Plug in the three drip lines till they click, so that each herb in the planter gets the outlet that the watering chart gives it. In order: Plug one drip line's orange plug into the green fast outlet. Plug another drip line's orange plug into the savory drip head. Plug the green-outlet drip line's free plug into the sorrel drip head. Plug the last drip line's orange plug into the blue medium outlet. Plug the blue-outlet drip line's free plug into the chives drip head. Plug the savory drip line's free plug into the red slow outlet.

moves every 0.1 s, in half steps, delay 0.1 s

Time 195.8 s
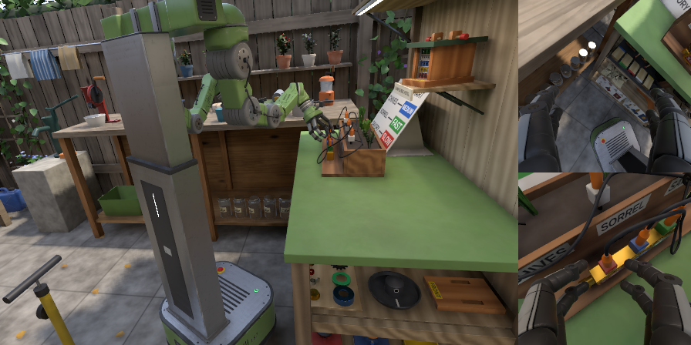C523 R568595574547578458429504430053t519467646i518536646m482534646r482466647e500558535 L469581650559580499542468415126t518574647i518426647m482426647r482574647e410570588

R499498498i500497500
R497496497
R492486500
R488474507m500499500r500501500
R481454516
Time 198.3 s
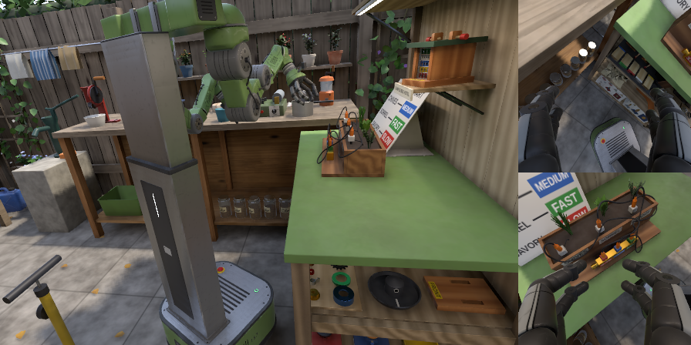C523 R552553585547577458429505430051t519467646i518534646m482533646r482467646e494522541 L469581650560580499542468415126t518574647i518426647m482426647r482574647e410570588

hold
hold
hold
hold
hold
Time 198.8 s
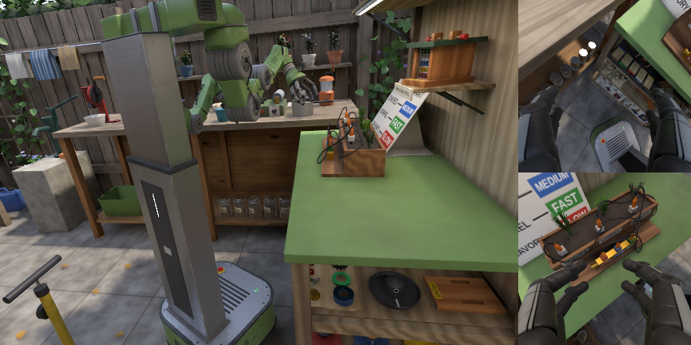C523 R552553585547577458429505430051t519467646i518534646m482533646r482467646e494522541 L469581650560580499542468415126t518574647i518426647m482426647r482574647e410570588

done
